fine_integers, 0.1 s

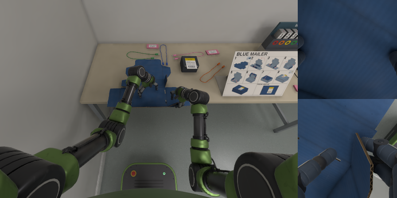R 540 -168 840, 18 18 -97, -82 -51 -25, 28, tips 0 -23 145, 12 23 147, -12 22 147. L 632 3 818, -1 1 -100, 42 -91 -1, 114, tips 0 66 146, 12 -64 147, -12 -65 147. Base. Head 0 58. Camera 98 -1 1577, 53 0 -85, 0 -100 0
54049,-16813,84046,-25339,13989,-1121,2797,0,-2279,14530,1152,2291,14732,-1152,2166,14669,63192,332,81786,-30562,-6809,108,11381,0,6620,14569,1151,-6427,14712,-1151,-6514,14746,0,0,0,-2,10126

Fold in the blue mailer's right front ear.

57427,-15105,84493,-25755,13884,-675,2690,0,-2228,14537,1151,2118,14617,-1151,2190,14595,62907,561,80307,-30640,-6775,223,9888,0,6020,14769,1152,-5338,14915,-1151,-6014,14847,-6,7,2,-4,10126
